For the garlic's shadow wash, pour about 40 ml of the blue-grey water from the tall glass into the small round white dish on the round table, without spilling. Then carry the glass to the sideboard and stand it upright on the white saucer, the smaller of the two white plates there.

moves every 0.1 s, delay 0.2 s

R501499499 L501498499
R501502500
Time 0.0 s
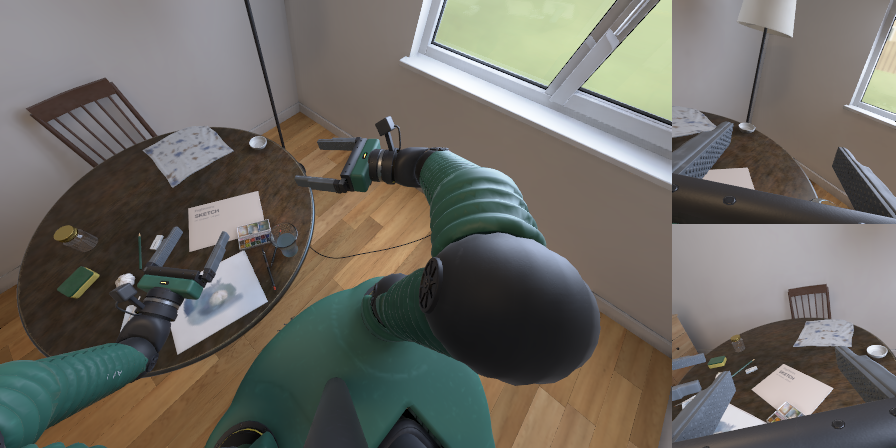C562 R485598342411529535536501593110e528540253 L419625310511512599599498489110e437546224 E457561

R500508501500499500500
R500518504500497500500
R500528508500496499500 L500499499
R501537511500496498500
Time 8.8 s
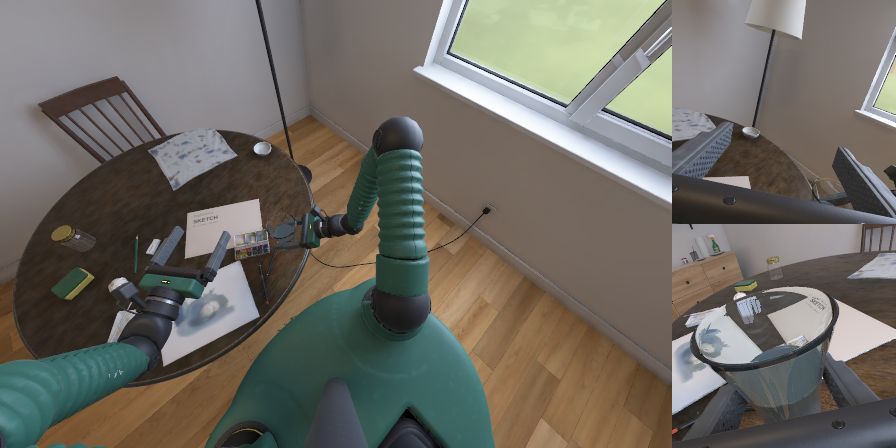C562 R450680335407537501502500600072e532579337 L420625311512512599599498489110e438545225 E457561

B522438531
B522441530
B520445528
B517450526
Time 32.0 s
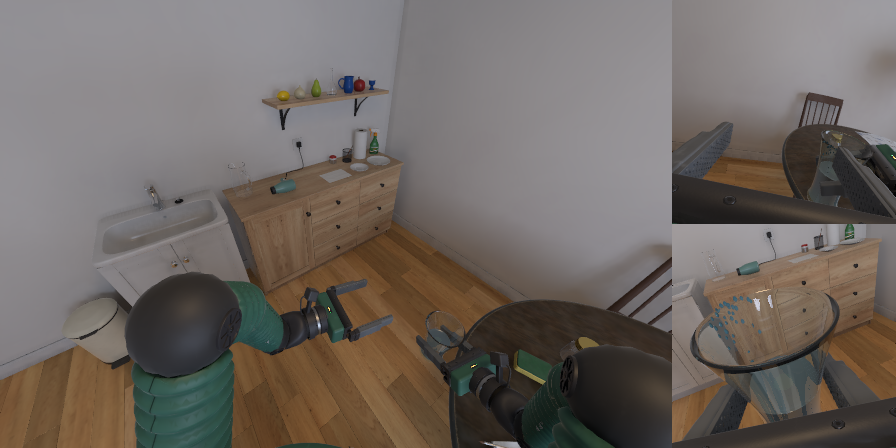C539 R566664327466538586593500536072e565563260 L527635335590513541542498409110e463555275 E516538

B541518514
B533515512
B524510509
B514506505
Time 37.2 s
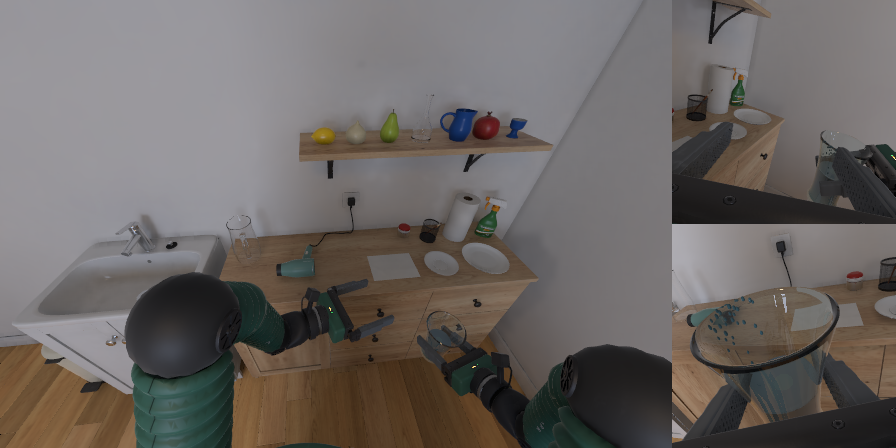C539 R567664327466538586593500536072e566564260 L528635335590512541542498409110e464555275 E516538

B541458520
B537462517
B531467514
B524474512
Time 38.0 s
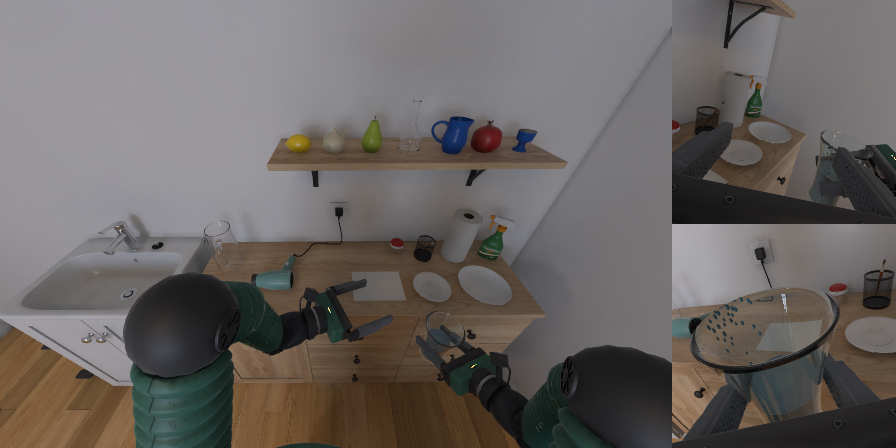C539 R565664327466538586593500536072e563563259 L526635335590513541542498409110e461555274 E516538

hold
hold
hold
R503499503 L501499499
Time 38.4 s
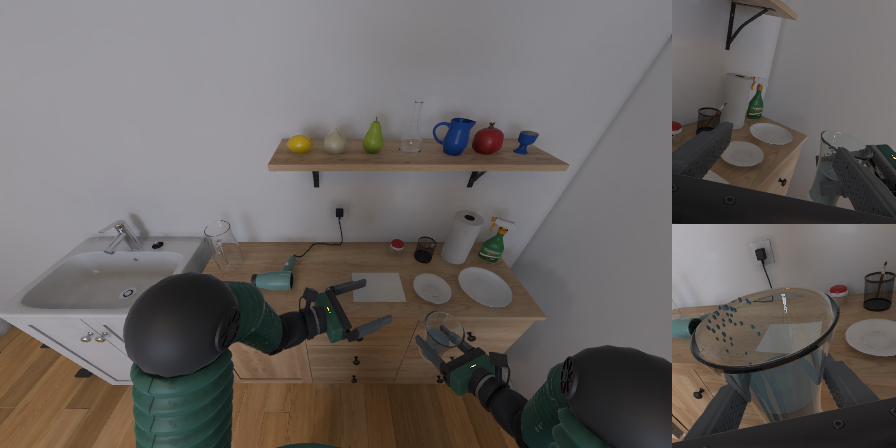C539 R566663327466538586593499536072e566563260 L527635335590512541542498409110e463555275 E516538

R503499508500501500500
R506499515500502500500
R509500521500503500500
R512502529500504500500
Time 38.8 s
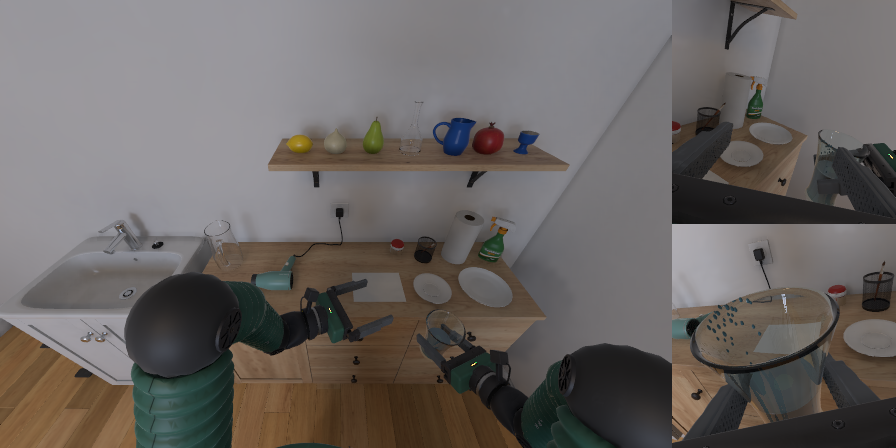C539 R567664329467538586593500536072e566564261 L528635335590512541542498409110e463555275 E516538

R515503535500504500500
R518503540500505499500
R520503542500506499500
R520503543500506500500
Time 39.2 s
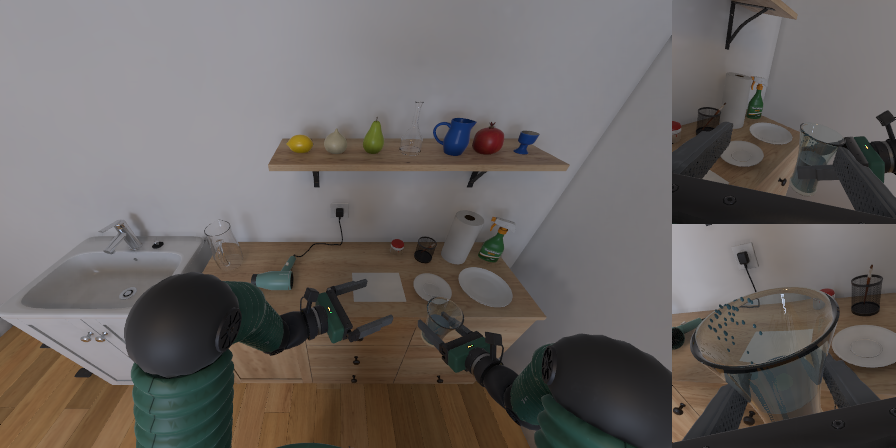C539 R572665339470538587595500532072e566568265 L528635335590512541542498409110e463555275 E516538

R520503543501506500500
R520503543501506499500e500520518
R520503543500506499500e499521518
R520503543500506500500e501522517
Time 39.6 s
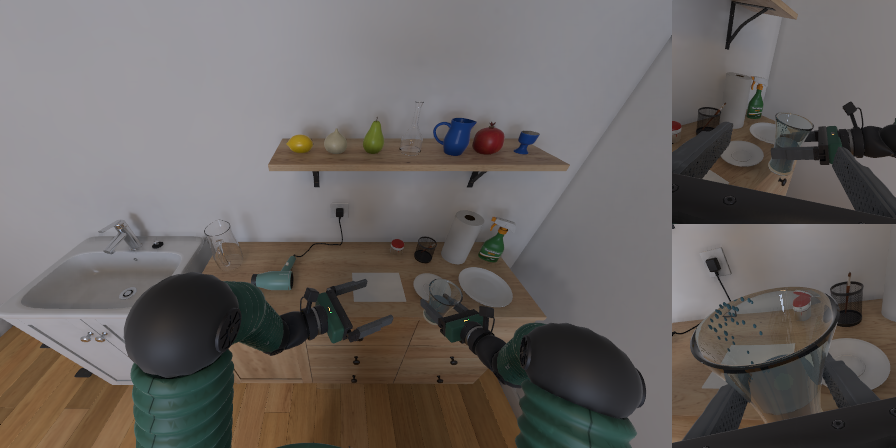C539 R581668360477538590597500525072e568575272 L528635335590513541542498409110e463555275 E516538

R520503543500506500500
R520503543500506499500
R520504542501505499500
R517509537501505500500
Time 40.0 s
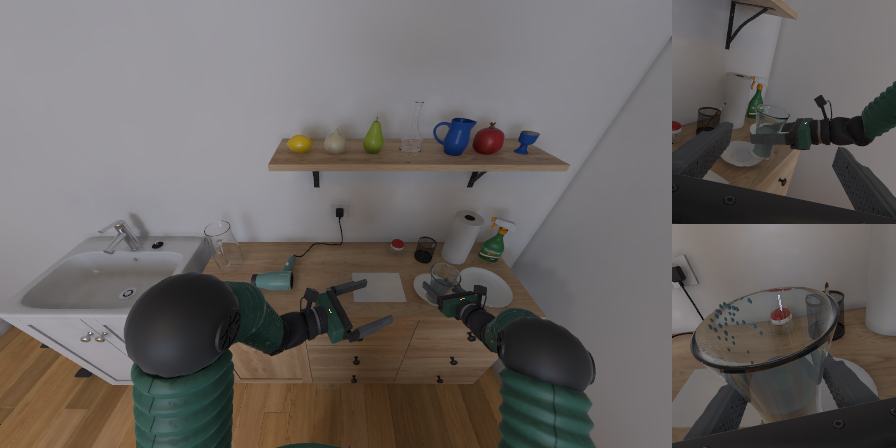C539 R590672379484538591598500518072e568584279 L528635335590513541542498409110e463555275 E516538

R515515530501504500500
R510519520500503500500
R506520511
R503515505
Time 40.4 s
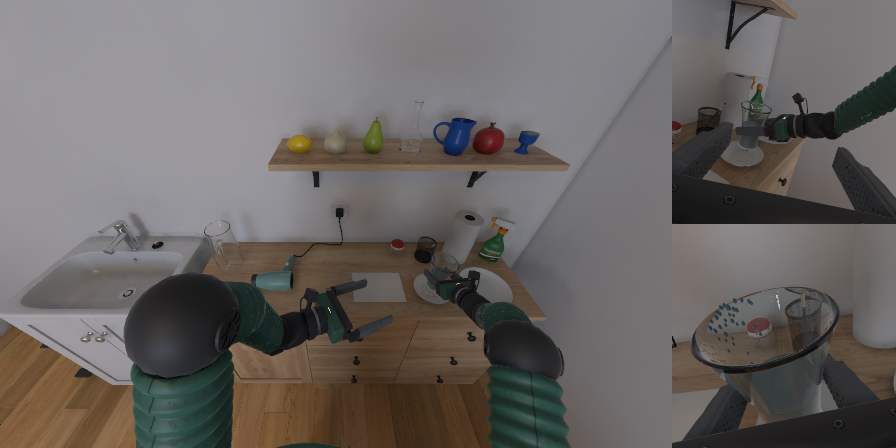C539 R596676394489538592599500512072e572597285 L528635335590513541542498409110e463555274 E516538

R501509502
R500503500
hold
R500497498
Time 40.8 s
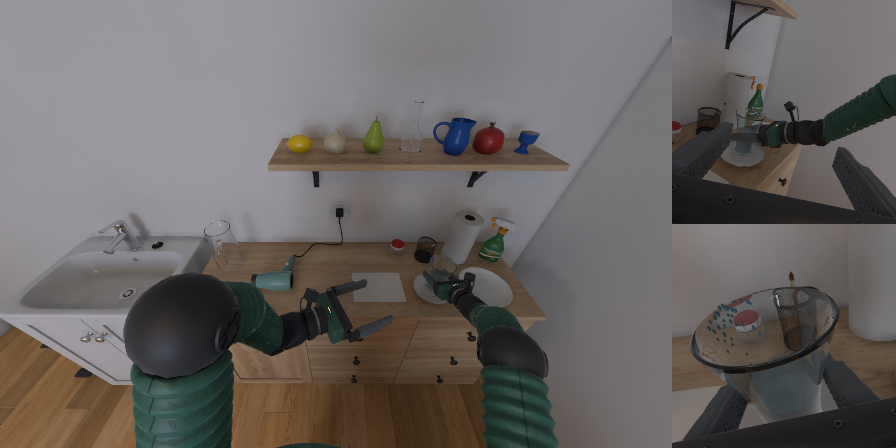C539 R599685399490538592599500510072e573606287 L528635335590513541542498409110e463555274 E516538

hold
hold
hold
R499496499
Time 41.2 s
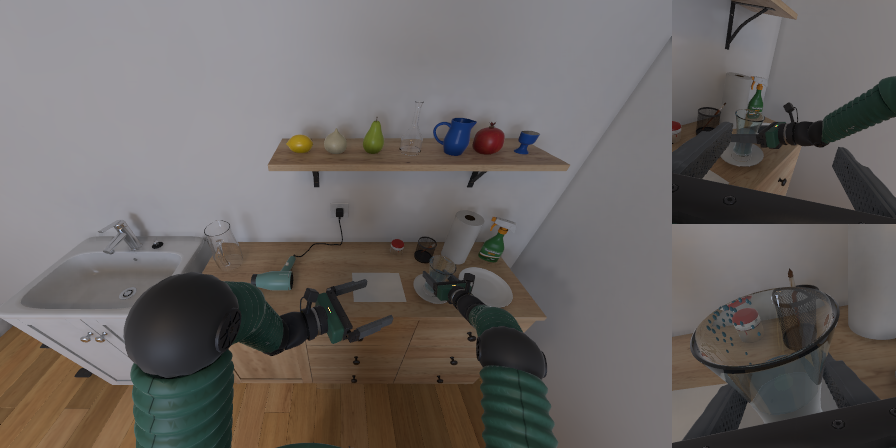C539 R599685399490538592599500510072e574606287 L528635335590512541542498409110e463555274 E516538

hold
hold
hold
R499498498
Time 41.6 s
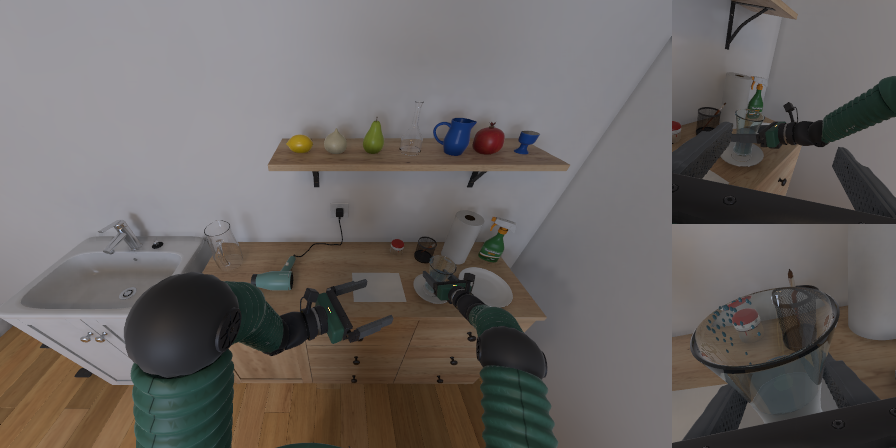C539 R599685400490538592599500510072e574606287 L528635335590512541542498409110e463555274 E516538

R499500498
R499502498e497507503
R499503499
R498503499
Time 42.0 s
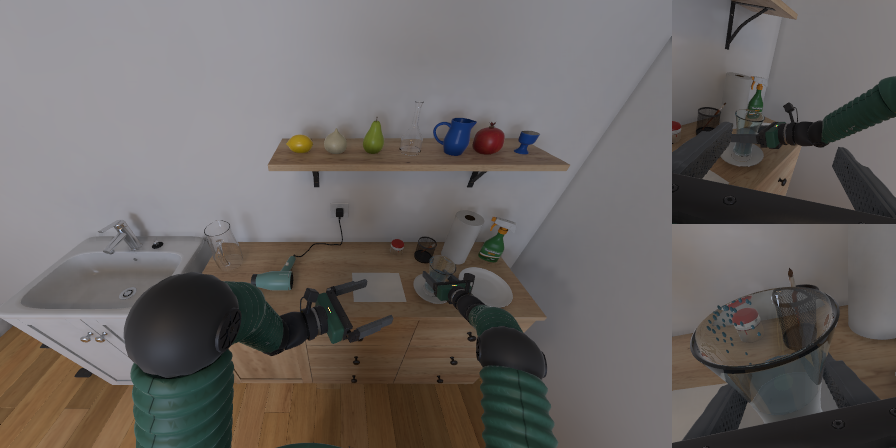C539 R599686399490538592599500510072e574607288 L528635335590512541542498409110e463555274 E516538

R499502499
R499503498
R499503498
R499503498
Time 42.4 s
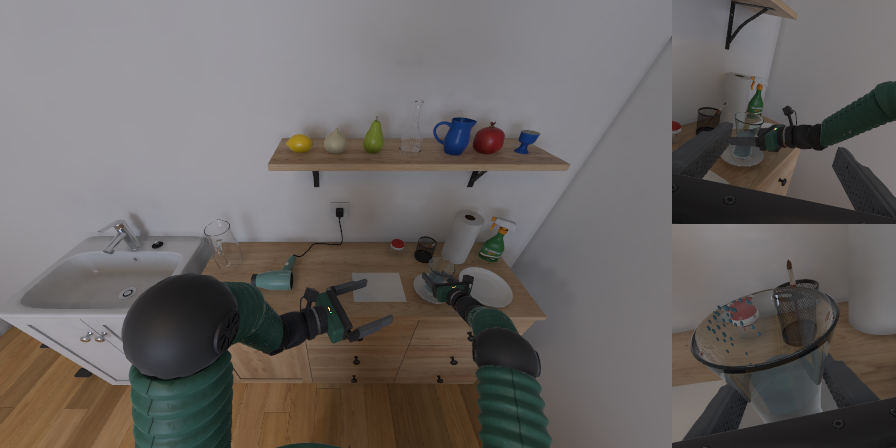C539 R599688400491538592599500510072e573609288 L528635335590512541542498409110e463555274 E516538

R499503498
R499497499
hold
hold
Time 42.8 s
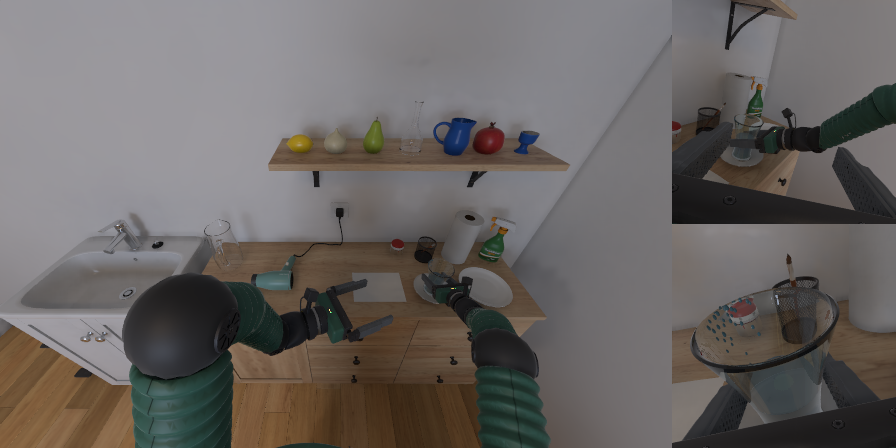C539 R599689400491538592599499510072e573610289 L528635335590512541542498409110e464555275 E516538

hold
hold
hold
R499498499500500500538
